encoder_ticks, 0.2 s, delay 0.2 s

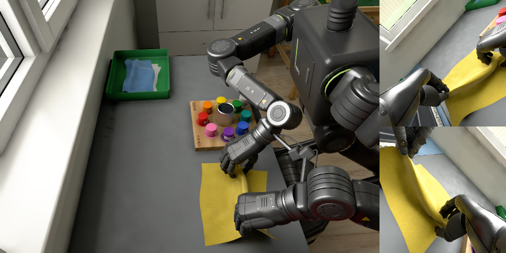R joints 89 -23 -94 96 42 -100 100, 323 242 15, 0 0 -100, 96 27 0, 27, tips 15 23 124, 21 63 125, 4 66 125, -13 66 122, -28 66 109. L joints 111 117 -93 135 87 -60 7, 332 419 85, 0 0 -100, -98 21 0, 0, tips 16 -41 125, 24 -51 126, 4 -46 125, -13 -47 122, -28 -49 109. Torso joints 152. Base. Camera 476 671 687, -1 -67 -74, -100 1 0
3066,1786,980,3141,2525,909,3183,27,15,23,124,21,63,125,4,66,125,-13,66,122,-28,66,109,3313,3380,992,3579,3034,1365,2124,0,16,-41,125,24,-51,126,4,-46,125,-13,-47,122,-28,-49,109,152,0,0,2048

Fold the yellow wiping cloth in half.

3066,1786,979,3142,2524,909,3184,12,15,31,124,21,55,126,4,58,125,-13,58,122,-28,58,109,3314,3380,992,3580,3034,1365,2124,0,19,-70,110,19,-33,118,5,-39,121,-13,-46,122,-28,-49,109,152,0,0,2048
